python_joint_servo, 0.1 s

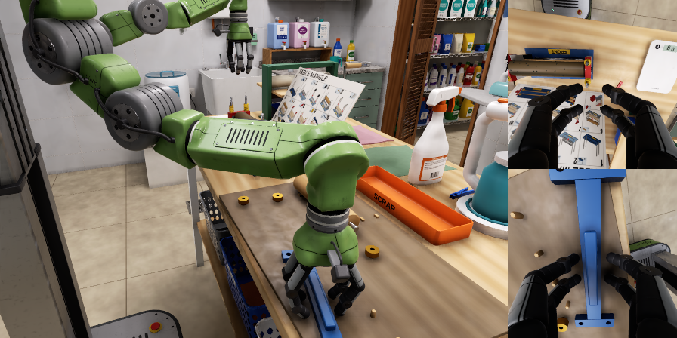R joints 46 2 42 49 37 -112 -172, 395 -526 23, 0 0 -100, -95 31 0, 39, tips 18 -26 147, 18 29 146, -18 26 146, -18 -26 146. L joints 10 8 87 16 122 146 24, 562 277 280, 0 0 -100, -3 100 0, 28, tips 19 22 147, 18 -22 146, -18 -22 147, -18 22 147. Torso joints 839. Base. Camera 140 -877 443, 34 85 -40, 92 -38 -1
right.servo_j([0.811, 0.027, 0.732, 0.849, 0.643, -1.959, -3.000])
right.gripper.move(0.039)
right.move_thumb(0.018, -0.026, 0.147)
right.move_index(0.018, 0.029, 0.146)
right.move_middle(-0.018, 0.026, 0.146)
right.move_ring(-0.018, -0.026, 0.146)
left.servo_j([0.168, 0.146, 1.524, 0.286, 2.126, 2.546, 0.419])
left.gripper.move(0.028)
left.move_thumb(0.019, 0.022, 0.147)
left.move_index(0.018, -0.022, 0.146)
left.move_middle(-0.018, -0.022, 0.147)
left.move_ring(-0.018, 0.022, 0.147)
torso.move(0.839)
base.move(0.000, 0.000, 0.000)

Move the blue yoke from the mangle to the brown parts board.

right.servo_j([0.808, 0.023, 0.732, 0.851, 0.642, -1.957, -2.999])
right.move_thumb(0.018, -0.027, 0.147)
right.move_index(0.018, 0.028, 0.147)
